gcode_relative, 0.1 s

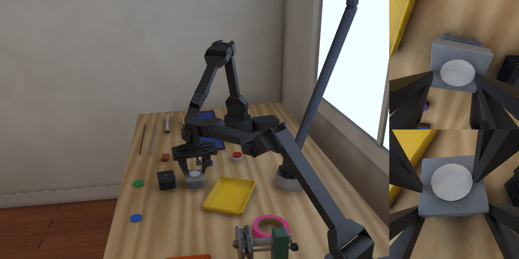R 321 -108 30, 6 61 -79, 99 -11 -1, 59. L 321 -83 60, 0 -30 -95, 100 2 -1, 47. Camera 456 1008 689, -12 -91 -40, -99 16 -6

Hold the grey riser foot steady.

T1 G91 G1 X0.0 Y0.0 Z0.0 A0.0 B0.0 C0.0 S54.6
T2 G91 G1 X0.0 Y0.0 Z0.0 A0.0 B0.0 C0.0 S52.1
